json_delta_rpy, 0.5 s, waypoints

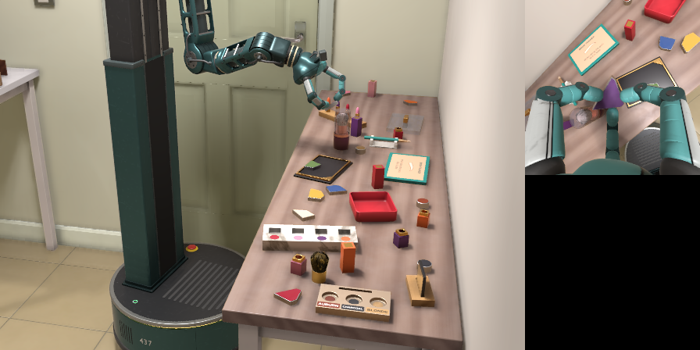R 547 -85 157, 62 -11 -78, -72 -48 -51, 28, tips 0 -24 137, 18 10 137, -19 11 137. Base. Camera 1067 -1699 710, -37 83 -41, 91 41 0

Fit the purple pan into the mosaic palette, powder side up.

{"arm": {"position": {"x": 36.6, "y": -60.5, "z": -77.8}, "rotation": {"roll": 8.1, "pitch": 20.0, "yaw": -18.1}, "grip": 0.08, "thumb": {"thumb_x": 0.0, "thumb_y": 4.0, "thumb_z": -2.0}, "index": {"index_x": -3.0, "index_y": -2.0, "index_z": -1.4}, "middle": {"middle_x": 5.0, "middle_y": -3.0, "middle_z": -3.0}}}
